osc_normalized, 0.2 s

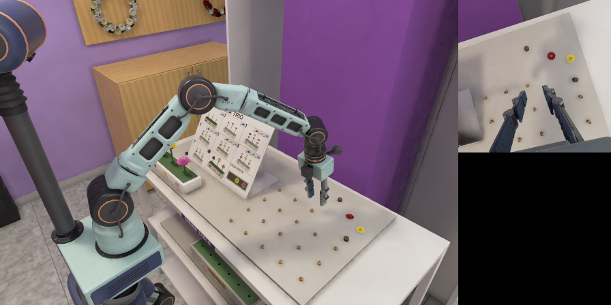R 613 -262 114, 21 -1 -98, -7 -100 -1, 42. Base. Camera -136 -698 819, 55 65 -53, 75 -66 -4

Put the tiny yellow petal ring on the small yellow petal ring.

[0.116, -0.257, -0.075, 0.003, -0.027, -0.048, 0.39, 0.000, 0.000, 0.000]
